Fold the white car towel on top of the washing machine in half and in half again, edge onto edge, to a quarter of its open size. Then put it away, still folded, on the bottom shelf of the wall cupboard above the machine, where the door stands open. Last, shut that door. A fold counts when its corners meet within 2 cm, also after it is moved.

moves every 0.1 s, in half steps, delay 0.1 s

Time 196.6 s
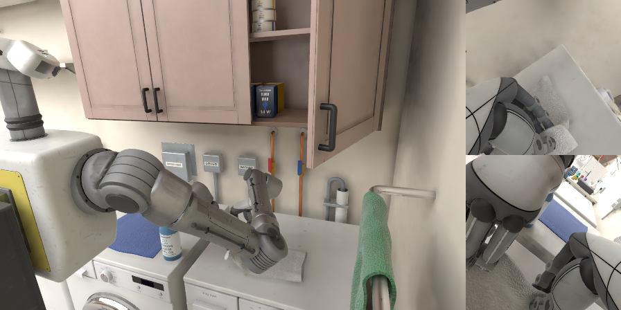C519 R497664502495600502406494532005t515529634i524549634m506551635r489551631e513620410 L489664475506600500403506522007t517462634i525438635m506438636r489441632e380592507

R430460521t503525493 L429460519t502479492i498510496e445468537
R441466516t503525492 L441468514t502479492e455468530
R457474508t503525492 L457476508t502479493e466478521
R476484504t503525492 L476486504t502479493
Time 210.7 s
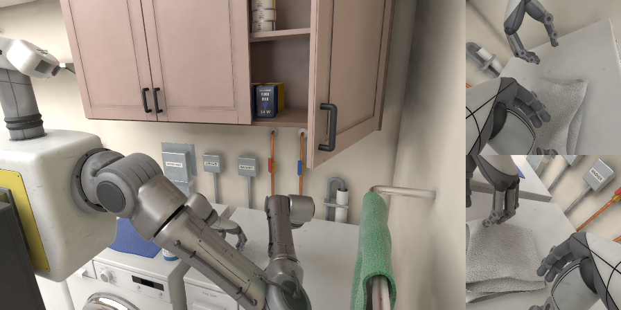C519 R535663466502600497480504598043t514521634i525581635m507581635r489581631e516620362 L490670475504600499403503475040t514477634i525421636m507421635r489420631e380607498

R471496487506538501500 L505494493501484486500
R471496487506538501500 L505494493501486488500e496524482
R470498485506538503500 L505494491501486488500
R470498485504538504500 L507494491501486488500
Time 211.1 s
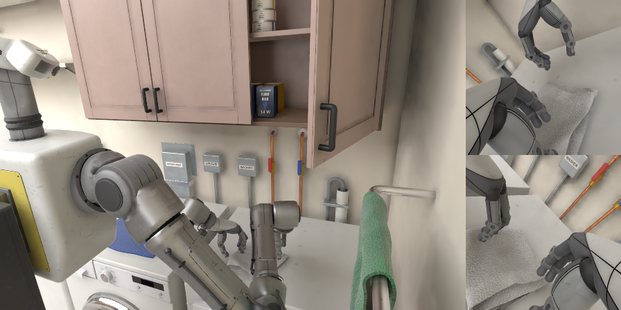C519 R530662463500600501507499600044t514521634i525581635m507581635r489581631e507628356 L492669474513599500407512465040t514477634i525421636m507421635r489420631e378613494

R470496485504538502500 L507494491501486486500
R470496485504538502500e434544502 L507494493501486486500
R471496487504536502500 L505494493501486488500
R473496487504534502500 L505494493501486488500
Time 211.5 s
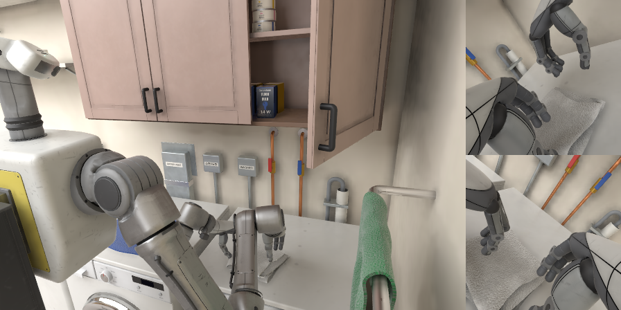C519 R524662460498600504534497594044t514521634i525581635m507581635r489581631e494636354 L495668472522598502413520456040t514477634i525421636m507421635r489420631e377619489

R477498490504528502500 L503494494501490490500
R483498492502520502500 L501498494501492492500
R489498495500512500500 L502498496
L500498498
